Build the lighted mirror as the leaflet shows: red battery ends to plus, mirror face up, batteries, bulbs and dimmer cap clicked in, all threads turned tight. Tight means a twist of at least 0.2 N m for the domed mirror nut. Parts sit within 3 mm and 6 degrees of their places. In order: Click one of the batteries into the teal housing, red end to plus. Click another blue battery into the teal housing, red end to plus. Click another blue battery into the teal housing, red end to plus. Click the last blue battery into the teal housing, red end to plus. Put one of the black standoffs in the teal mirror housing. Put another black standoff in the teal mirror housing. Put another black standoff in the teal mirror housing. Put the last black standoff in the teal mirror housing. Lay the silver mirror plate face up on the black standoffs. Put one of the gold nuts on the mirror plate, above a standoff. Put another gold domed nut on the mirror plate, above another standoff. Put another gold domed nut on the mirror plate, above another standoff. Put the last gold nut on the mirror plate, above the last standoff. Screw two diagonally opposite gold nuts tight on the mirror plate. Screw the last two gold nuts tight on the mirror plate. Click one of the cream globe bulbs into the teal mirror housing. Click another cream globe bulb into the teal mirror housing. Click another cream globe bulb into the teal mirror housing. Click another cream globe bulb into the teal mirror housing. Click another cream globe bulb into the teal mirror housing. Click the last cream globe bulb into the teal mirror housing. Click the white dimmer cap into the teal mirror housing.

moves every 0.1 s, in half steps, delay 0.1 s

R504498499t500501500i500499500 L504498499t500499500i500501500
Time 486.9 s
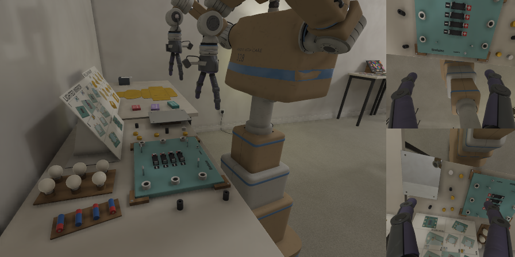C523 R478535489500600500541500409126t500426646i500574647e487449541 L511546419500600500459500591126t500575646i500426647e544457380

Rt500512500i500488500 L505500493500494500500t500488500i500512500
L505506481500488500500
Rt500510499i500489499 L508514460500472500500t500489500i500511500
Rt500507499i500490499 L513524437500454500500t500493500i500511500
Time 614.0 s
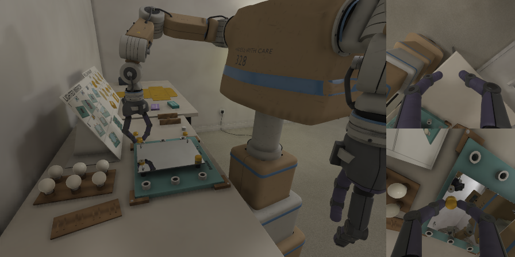C523 R452581408500600500564500576019t500482645i500519646e462482453 L556564306500600500456500410030t500524646i500477647e598482280

R535502394500436500500
R530508411498446500500
R518514443498462500500
R510516470498476500500
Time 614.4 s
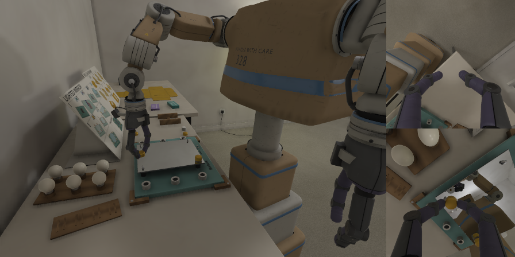C523 R458583388501600501529499596019t500482645i500519646e472485434 L556564305500600500456500410030t500524646i500477647e598482280

R505510491498488500500
R502502500
R500498502498500502500
hold
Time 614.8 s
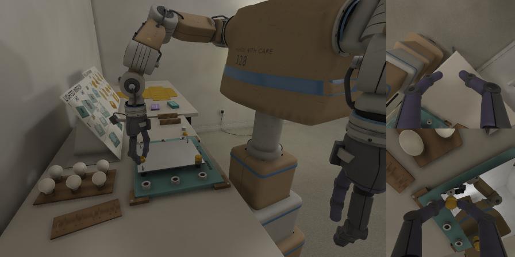C523 R458585387500600500524500597019t500482645i500519646e473486433 L556564306500600500456500410030t500524646i500477647e598482280

hold
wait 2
R501496506
R501496508
hold
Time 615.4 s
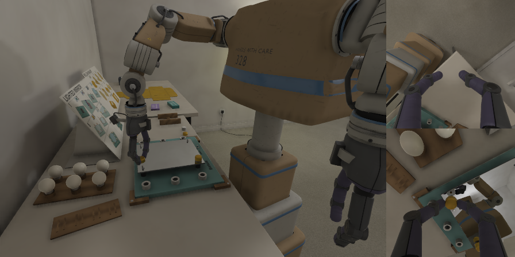C523 R458585387500600500524500597019t500482645i500519646e473486433 L556564306500600500456500410030t500524646i500477647e598482280

hold
hold
R504508501
R508518499e503530492
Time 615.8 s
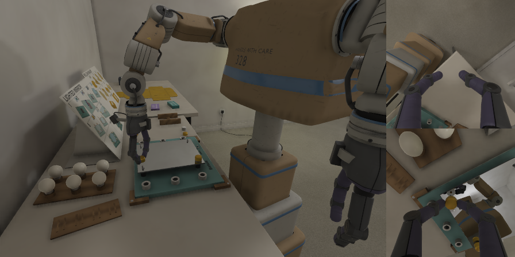C523 R458586387500600500525500597019t500482645i500519646e473486433 L556564306500600500456500410030t500524646i500477647e598482280

R506520499
R503514504
R503510504
R503508504
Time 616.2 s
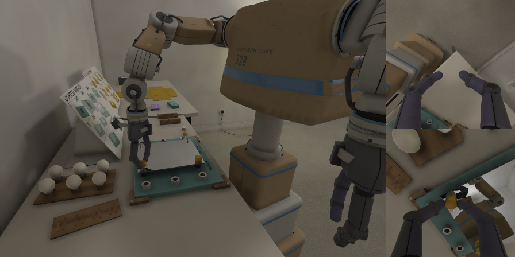C523 R459589387500600500525500597019t500482645i500519646e473491432 L556564306500600500456500410030t500524646i500477647e598482280

R501506504
R501504504
R502502502
R502500502500508500500
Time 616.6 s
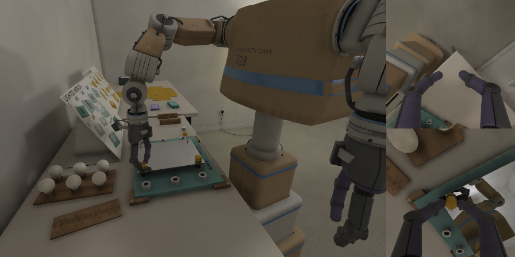C523 R459591387500600500525500597019t500483645i500519646e473492432 L556564306500600500456500410030t500524646i500477647e598482280

R502500502500544500500
R502498502500584500500
R500498502498606500500
R501498504498612500500
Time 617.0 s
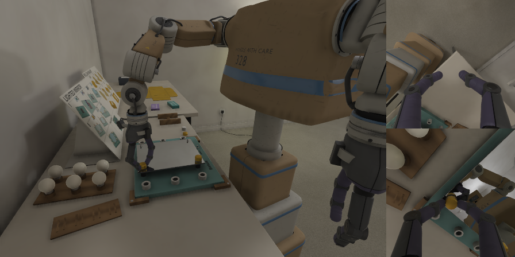C523 R459591387500600500569500572019t500483645i500519646e473495433 L556564306500600500456500410030t500524646i500477647e598482280

R503498504500610500500
R503498504500612500500
R503498504500612500500
R503498504500612500500e505508495
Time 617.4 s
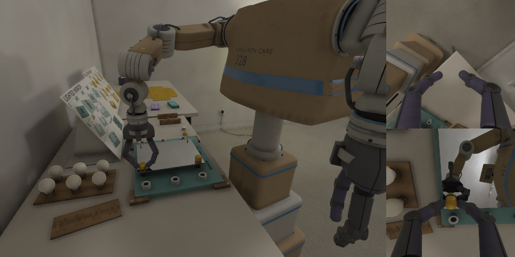C523 R459591387500600500600500501019t500483645i500518646e472500434 L556564306500600500456500410030t500524646i500477647e598482280

R503498504500612500500
R503498504500610500500t500508497i500490497e505500495
R501498504498612500500e501498496
R503498504498612500500e500498498
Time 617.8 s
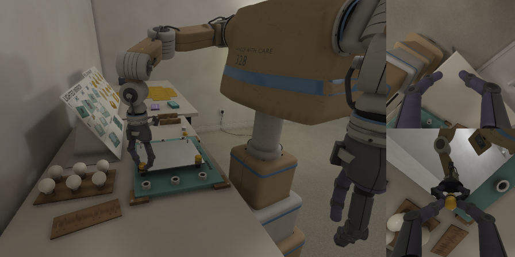C523 R458591387500600500570500428019t500482645i500518646e473500434 L556564306500600500456500410030t500524646i500477647e598482280

R503498504500612500500
R503498504500612500500e505502495
R503498504500614500500e503496495
R503498504498612500500e500496498
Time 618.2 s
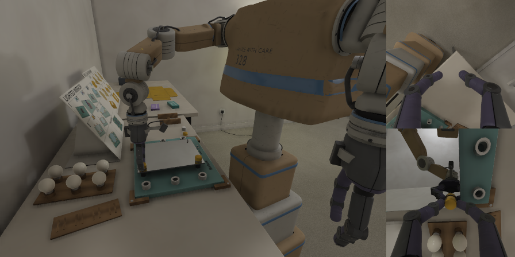C523 R458591387500600501496501400019t500482645i500518646e473500434 L556564306500600500456500410030t500524646i500477647e598482280

R505498503498610500500e500502498
R505498503498610500500e502504498
R505498503500612500500e503504495
R504498501500602500500
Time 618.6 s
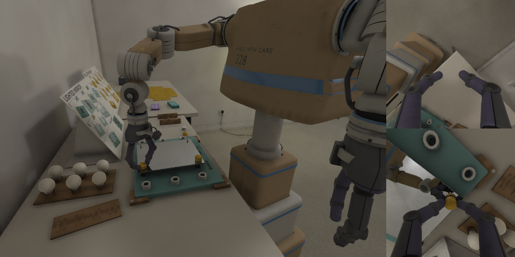C523 R459591387500600500424500434019t500482645i500518646e472500434 L556564306500600500456500410030t500524646i500477647e598482280

R504498501500566500500
hold
hold
hold
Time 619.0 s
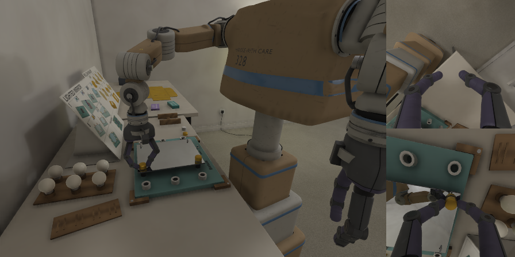C523 R459591387500600501409500459019t500483645i500518646e472501434 L556564306500600500456500410030t500524646i500477647e599482280

R502496502t500504499i500495499
R502492502t500499500i500499500
R503484504t500498500i500502500
R501474506t500496500i500504500
R495466523498492500500t500494500i500506500e481472521
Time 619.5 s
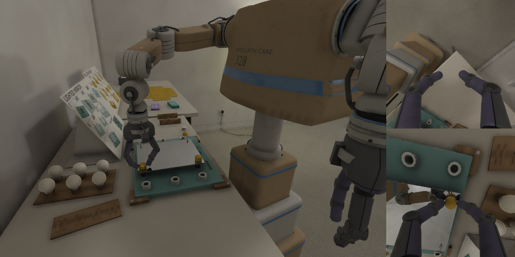C523 R459589387500600500409500459024t500480645i500520646e472500435 L556564306500600500456500410030t500524646i500477647e599482280

R488464544500482500500t500494500e471462538
R477474576500468498500e459466567
R466484604500456498500t500498500
R460488617500450500500
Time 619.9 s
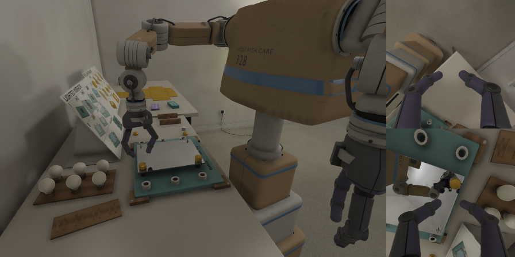C523 R454583401500600499420500441035t500474646i500526647e463493450 L556564306500600500456500410030t500524646i500477647e598482280

R459494623502446500500
R461496621502448498500
R463498621502448498500e486480597
R461498623500446500500e498482595
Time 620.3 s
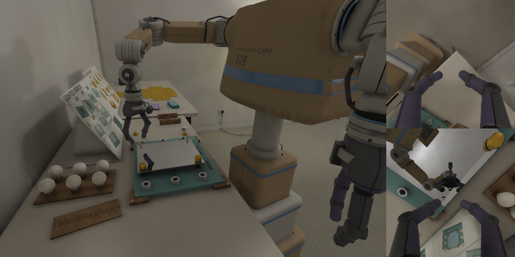C523 R445583426500600500448500414035t500474646i500526647e458489473 L556564306500600500456500410030t500524646i500477647e599483280

R461498621500448500500e501488595
R459498621500448500500e509492588
R461504619502448500500
R462506619502446500500
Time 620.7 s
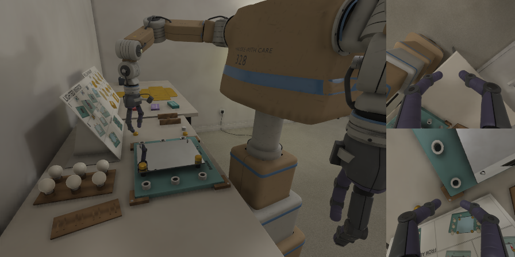C523 R436583452500600500484500401035t500474646i500526647e459487493 L556564306500600500456500410030t500524646i500477647e599482280

R464512614502448500500
R467520606500452500500
R472530585500458502500e511520533
R483532553500470502500e505530518
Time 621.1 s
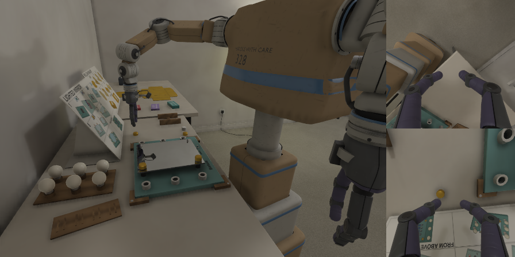C523 R429588473501600499519499402035t500474646i500526647e463489504 L556564306500600500456500410030t500524646i500477647e599482280

R493524523502482502500
R499514508
R502504502500496500500
hold
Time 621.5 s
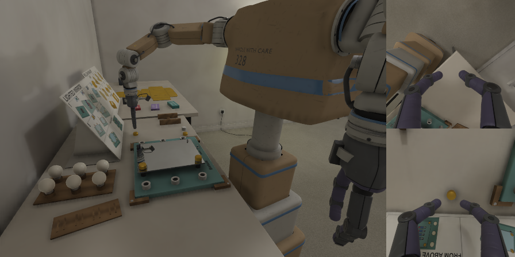C523 R428592476501600500528500404035t500474646i500526647e463492505 L556564306500600500456500410030t500524646i500477647e599482280

hold
R502496500
hold
R502496498
R501496496
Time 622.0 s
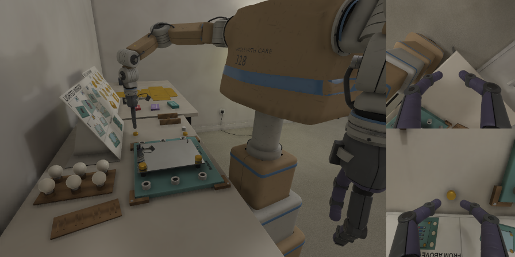C523 R428592476501600500528500404035t500474646i500526647e463492505 L556564306500600500456500410030t500524646i500477647e599482280

hold
hold
hold
R502508502
R503520504
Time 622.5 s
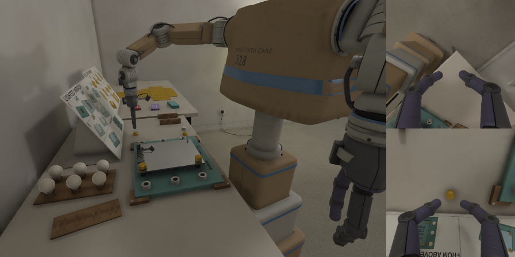C523 R428592476501600500528500404035t500474646i500526647e463492504 L556564306500600500456500410030t500524646i500477647e599482280

R503536504500502502500
R502544502
R502538502
R502526500
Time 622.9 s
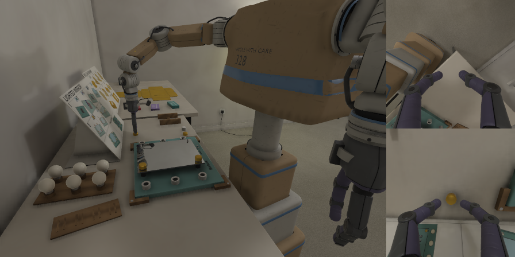C523 R428600476500600500527500404035t500474646i500526647e462497502 L556564306500600500456500410030t500524646i500477647e599482280

R504514499
hold
hold
hold
